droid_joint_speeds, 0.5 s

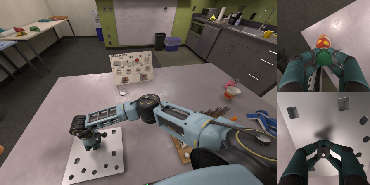R joints 67 -6 -97 66 -109 77 99, 417 105 808, 0 0 -100, -92 39 0, 0, tips 20 -5 128, 19 7 129, -19 8 130, -19 -12 131. L joints 113 65 -93 71 -87 110 -35, 491 471 1146, 0 0 -100, 74 -67 0, 16, tips 19 16 130, 19 -16 130, -19 -13 130, -19 12 130. Torso joints 722. Base. Camera 128 -31 1425, 64 -31 -70, -43 -90 0

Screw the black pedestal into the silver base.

[0.02, 0.01, 0.01, 0.03, 0.01, 0.02, 0.01, 0.20, 0.001, -0.101, 0.008, 0.000, 0.114, 0.012, 0.000, 0.110, 0.011, 0.000, -0.110, 0.013, 0.00, 0.00, 0.00, 0.00, 0.00, 0.00, 0.00, 1.00, 0.000, 0.000, 0.000, 0.000, 0.000, 0.000, 0.000, 0.000, 0.000, 0.000, 0.000, 0.000, 0.000, 0.000, 0.000, 0.000]
